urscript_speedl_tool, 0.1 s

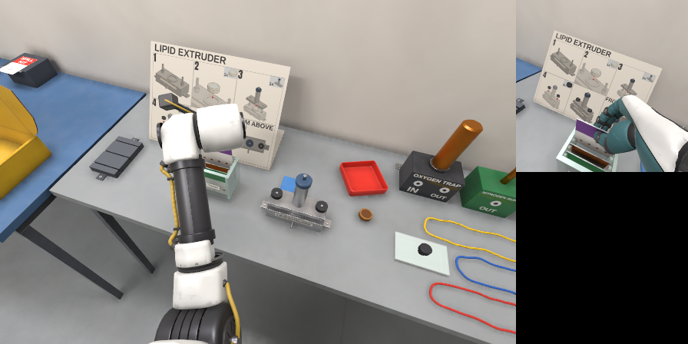R -100 459 465, -34 92 19, 29 -9 95, 0, tips 15 40 124, 24 53 125, 7 52 125, -10 42 56, -22 42 51. Base. Camera 637, 2 78 63, 100 -2 0

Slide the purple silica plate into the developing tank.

speedl(in_tool([-0.043, -0.011, 0.115, 0.00, 0.00, 0.00]), a=5)
rq_move(255)
set_thumb([0.000, 0.000, 0.000])
set_index([0.000, 0.000, 0.000])
set_middle([0.000, 0.000, 0.000])
set_ring([0.000, 0.000, 0.000])
set_little([0.000, 0.000, 0.000])
set_base([0.000, 0.000, 0.00])
